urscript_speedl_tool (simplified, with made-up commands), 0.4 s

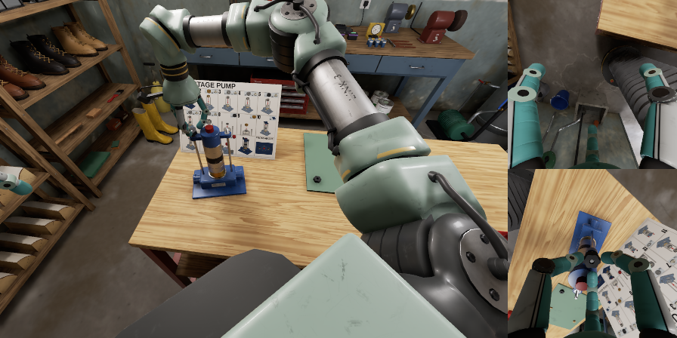R -184 370 498, 0 100 0, 5 0 100, 31, tips 0 -23 147, 20 12 147, -20 12 146. L -411 246 137, 0 100 0, 82 0 57, 142, tips 0 82 147, 71 -41 147, -71 -41 147. Base. Head -35 48. Camera 641, 0 74 67, 100 0 0

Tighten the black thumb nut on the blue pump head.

right: speedl(in_tool([0.000, 0.000, 0.002, 0.00, 0.00, -0.35]), a=5)
right: rq_move(199)
right: set_thumb([0.000, 0.000, 0.000])
right: set_index([0.000, 0.000, 0.000])
right: set_middle([0.000, 0.000, 0.000])
left: speedl(in_tool([0.000, 0.000, 0.000, 0.00, 0.00, 0.00]), a=5)
left: rq_move(0)
left: set_thumb([0.000, 0.000, 0.000])
left: set_index([0.000, 0.000, 0.000])
left: set_middle([0.000, 0.000, 0.000])
set_base([0.000, 0.000, 0.000])
set_head([0.00, 0.00])
